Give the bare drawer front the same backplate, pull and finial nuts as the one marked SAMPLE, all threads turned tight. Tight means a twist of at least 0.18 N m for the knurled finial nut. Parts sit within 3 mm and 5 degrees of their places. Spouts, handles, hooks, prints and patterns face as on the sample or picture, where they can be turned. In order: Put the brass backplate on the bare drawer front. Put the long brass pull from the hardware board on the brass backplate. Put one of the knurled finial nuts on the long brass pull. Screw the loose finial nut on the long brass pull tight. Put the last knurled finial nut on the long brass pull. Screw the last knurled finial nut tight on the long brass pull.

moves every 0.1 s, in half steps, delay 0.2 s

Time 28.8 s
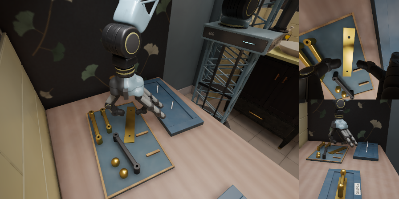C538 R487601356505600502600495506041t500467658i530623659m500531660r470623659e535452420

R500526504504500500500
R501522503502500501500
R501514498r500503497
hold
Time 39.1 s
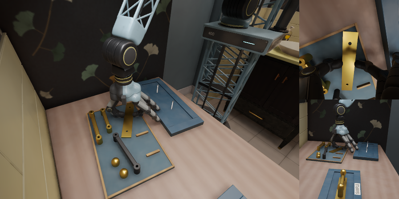C538 R485610364506600504600494503030t500471658i530622659m500524660r470618662e531457422

hold
hold
R500502500i500498501
R500500500
hold
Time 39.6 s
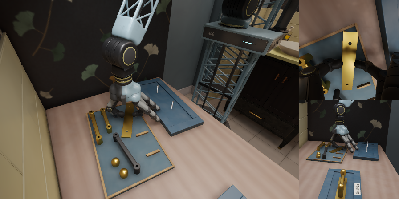C538 R485610364506600504600494503030t500471657i530622660m500524659r470617663e531457422

R500498500t500503499i500496504
hold
R500496500
R500496500502500501500t500504499i500499500m500495499
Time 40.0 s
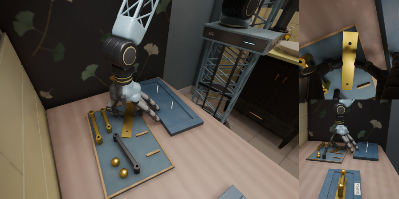C538 R485610364506600504600494503029t500471657i530621660m500524660r470617663e531457422

R500496500503500499500i500499500m500494498r500499501
R500494500503500499500t500505498m500493497r500498501
R497494501503500499500t500506498i500501499m500491496r500497502
R498494499504500500500m500490496
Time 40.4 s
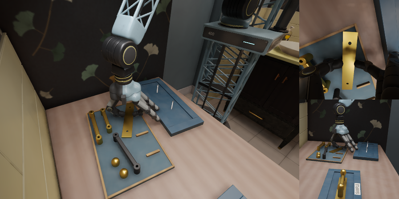C538 R485609364507600505600493503029t500472658i530617663m500524660r470617663e531457422

R500494500t500507497i500503498r500498501
R501494498504500497500t500508497m500489495r500498501
R500492500504500497500i500502498m500488494r500498501
R500494500505500498500t500509496m500487494r500499501
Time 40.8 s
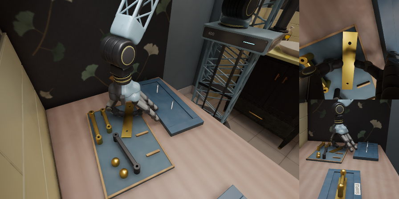C538 R485609364507599507600493503028t500472658i530615665m500524661r470614665e532457421

R500494500i500499501m500486493r500498501
Rt500510495i500496503m500485493r500498502
R500496500
Rt500511495i500499501m500483492r500498502
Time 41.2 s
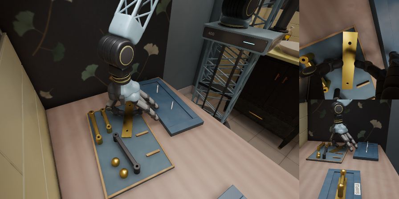C538 R485607364508599510600492502028t500472659i530617664m500524661r470611667e532458420

Ri500498501
Rt500512494i500499501m500482491r500497501
R502498501
R504498500500504500500t500513494i500499501m500481490r500498501
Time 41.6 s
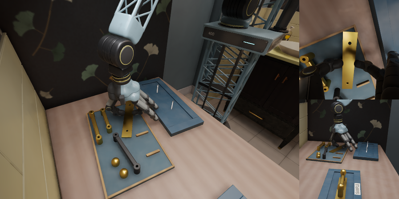C538 R485607364508599510600492502028t500472659i530613667m500524661r470609669e532458420

R506498501500506500500t500513493i500501499m500480489r500499501
R507498499500508500500
R507498499498508499500t500514492i500501499m500478488r500498501
R507498499498506499500
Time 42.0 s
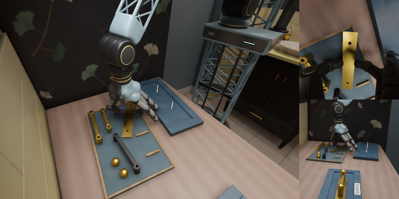C538 R486607364509599510600491499028t500472659i530612668m500524661r470607670e532457420

R506498501500506500500t500515492i500502498m500477487r500497501
R507496499500508500500
R507496499500508500500t500516491i500503498m500476486r500498501
R506498501500508500500
